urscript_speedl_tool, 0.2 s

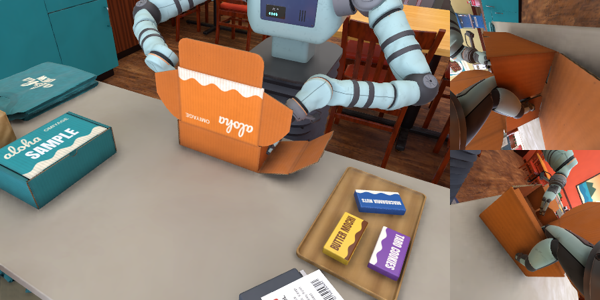R -92 541 831, -8 98 -19, 89 -1 -45, 3, tips 16 33 102, 25 48 104, 4 49 103. L 116 540 720, -25 71 -66, 90 -7 -42, 0, tips 14 -33 104, 18 -43 106, 6 -43 104. Base. Camera 1373, 1 60 80, 100 -1 0

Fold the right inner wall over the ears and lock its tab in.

speedl(in_tool([0.000, 0.004, 0.000, 0.27, -0.02, -0.01]), a=5) # right
rq_move(254) # right
set_thumb([0.000, 0.000, 0.000]) # right
set_index([-0.004, -0.004, -0.005]) # right
set_middle([0.000, 0.000, 0.000]) # right
speedl(in_tool([0.000, 0.000, 0.000, 0.00, 0.00, 0.00]), a=5) # left
rq_move(255) # left
set_thumb([0.000, 0.000, 0.000]) # left
set_index([0.000, 0.000, 0.000]) # left
set_middle([0.000, 0.000, 0.000]) # left
set_base([0.000, 0.000, 0.00])
